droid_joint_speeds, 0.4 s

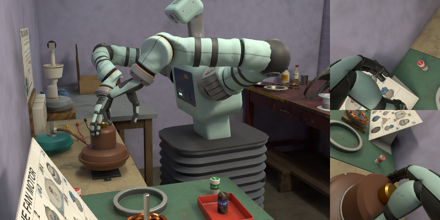R joints 104 38 -85 107 -126 58 -147, 450 82 159, 1 0 -100, 59 81 0, 81, tips 13 -12 102, 18 92 103, 4 93 104. L joints 70 114 -53 109 128 -65 21, 458 424 283, 0 0 -100, -97 25 0, 47, tips 13 -9 104, 20 -69 105, 5 -69 105. Torso joints 226. Base. Camera 649 1285 527, -33 -91 -24, -94 34 0

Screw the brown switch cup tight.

[0.00, 0.01, 0.00, 0.00, 0.01, -0.01, -0.02, 0.12, 0.001, 0.068, 0.007, -0.001, -0.048, 0.011, 0.000, -0.021, 0.001, 0.00, 0.00, 0.00, 0.00, 0.00, 0.00, 0.01, 0.41, 0.000, 0.000, 0.000, 0.000, 0.000, 0.000, 0.000, 0.000, 0.000, 0.000, 0.000, 0.000, 0.000]
